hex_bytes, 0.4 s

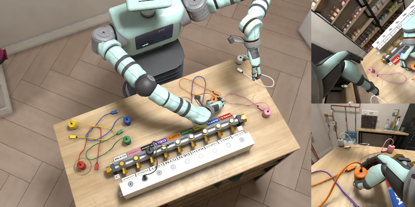R 221 1539 666, -7 77 64, 99 0 11, 35, tips 13 14 104, 20 61 105, 5 62 105. L 348 1294 706, 0 100 0, -37 0 93, 81, tips 13 10 103, 18 -89 104, 3 -90 105. Base. Camera 1572, -4 92 39, 100 4 0

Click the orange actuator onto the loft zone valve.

800800800800800800CEA80D8827E97F57C17F68007C67EB800800800800800800000800800800800800800800800800800800800
